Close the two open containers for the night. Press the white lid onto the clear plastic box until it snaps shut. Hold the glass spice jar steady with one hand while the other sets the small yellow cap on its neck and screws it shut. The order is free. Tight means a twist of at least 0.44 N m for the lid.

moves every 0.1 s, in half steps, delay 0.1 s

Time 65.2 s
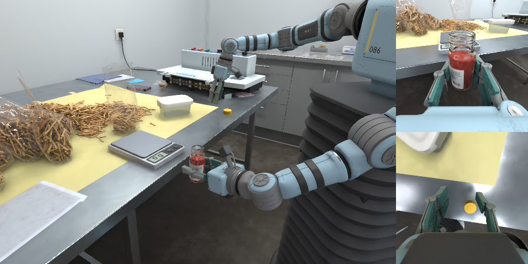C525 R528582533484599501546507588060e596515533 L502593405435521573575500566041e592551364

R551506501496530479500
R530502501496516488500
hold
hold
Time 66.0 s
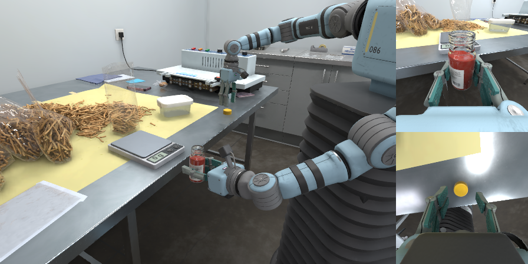C525 R539584533500600500567500575059e597509534 L502593405435521573575500566041e592551364

R500536496
R499542497
R499538497
R501528498
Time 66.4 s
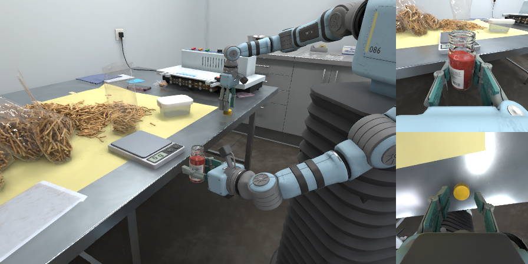C525 R539591533500600499566500575054e598520532 L502593405435521573575500566041e592551364

R500514500
hold
R500500500
R501500498500500500461
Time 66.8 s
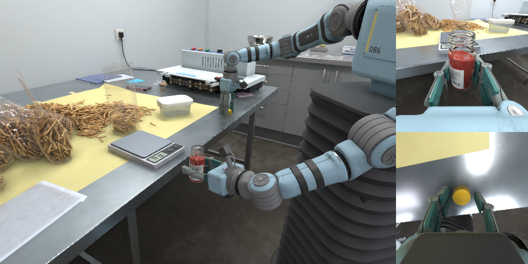C525 R539595533500600500566500575054e598524530 L502593405435521573575500566041e592551364

hold
hold
hold
R502496501
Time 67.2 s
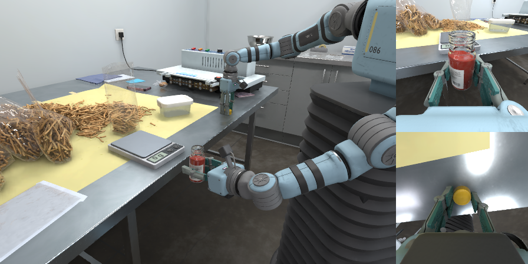C525 R539595533500600500566500575037e598524530 L502593405435521573575500566041e592551364

R502482501
R500466500
R500458500
R502458501
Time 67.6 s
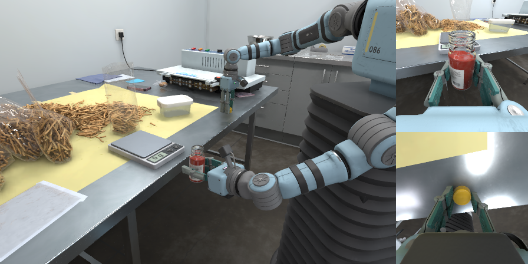C525 R539590533500600500566500575037e598518532 L502593405435521573575500566041e592551364

R503472499
hold
R500498500
hold
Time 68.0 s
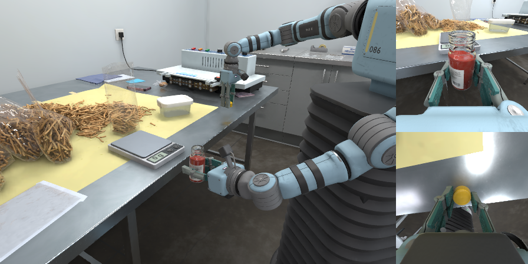C525 R539586533500600500566500575037e597512534 L502593405435521573575500566041e592551364

hold
R486502497502488501500
R470508490502474501500
R448516473502458501500
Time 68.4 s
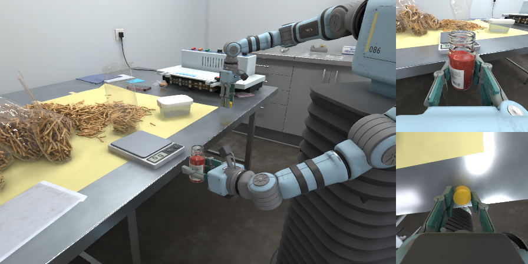C525 R538586533500600500563500577037e597516533 L502593405435521573575500566041e592551364

R433522453502444501500
R427522430504432502500
R431520416503428503500
R438512408503426503500
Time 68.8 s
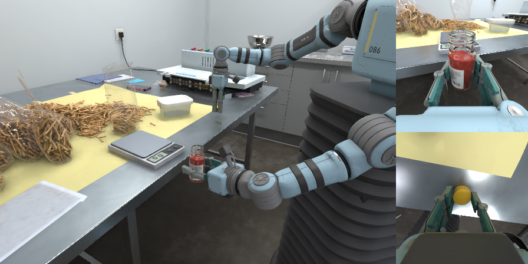C525 R526590524501600499530500595037e585535519 L502593405435521573575500566041e592551364

R443506406501424503500
R447502403499424502500
R447498401499424502500
R452490401499424502500
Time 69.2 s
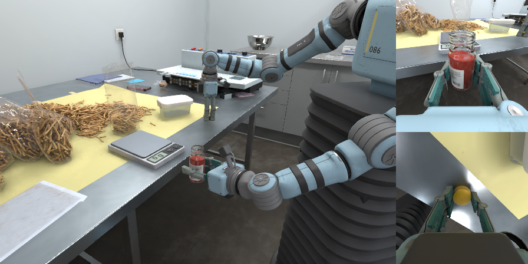C525 R514592505501600500476500597037e573543501 L502593405435521573575500566041e592551364

R456484400499424502500
R459480399500426500500
R461474400499424502500
R464470397499422502500
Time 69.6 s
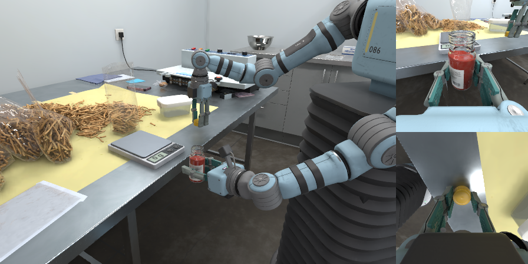C525 R504589484501600500429500570037e563543484 L502593405435521573575500566041e592551364

R468466398499424502500
R472460398499424502500
R475456401499424502500
R480450399500422500500
